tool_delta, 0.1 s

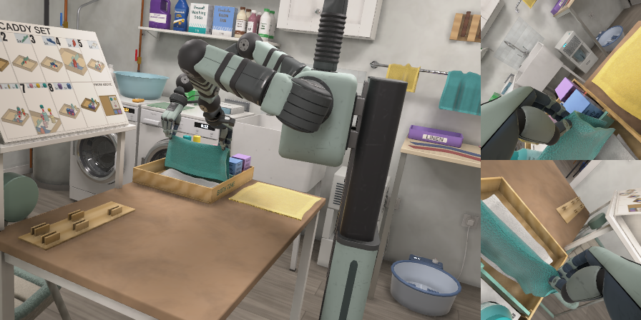R -207 326 1484, 5 99 12, -42 13 -90, 0, tips 17 40 101, 14 52 105, 5 44 103, -8 36 47. L -16 329 1403, 5 100 8, -42 10 -90, 0, tips 13 -38 102, 17 -50 105, 4 -52 105, -11 -45 102. Base. Camera 480, 3 25 97, 99 -12 0

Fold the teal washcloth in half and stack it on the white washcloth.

R500495506506500500500t501525484i502481492m499487492r500499501 L500495506507500500499t505473483i500520490m500511495r500500500 B500500500
